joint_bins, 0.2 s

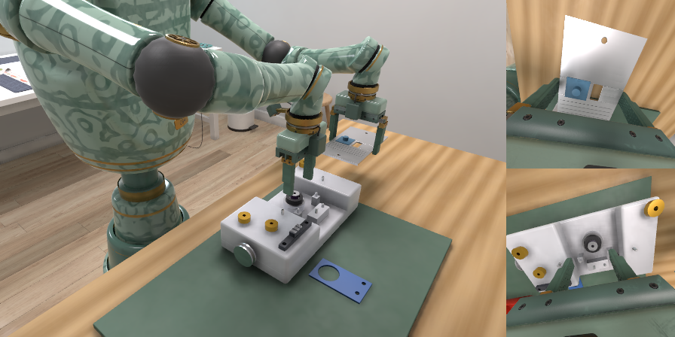R joints 83 21 -99 92 106 -93 121, 451 -65 118, 0 0 -100, 34 94 0, 65. L joints 54 15 -42 72 88 -131 -28, 543 159 118, 0 -1 -100, 94 -34 0, 106. Torso joints 400. Base. Camera 561 -682 513, -28 82 -51, 95 32 0

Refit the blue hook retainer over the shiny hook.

128 139 132 117 131 128 106 151 128 128 128 128 128 128 128 220 128 128 128 128
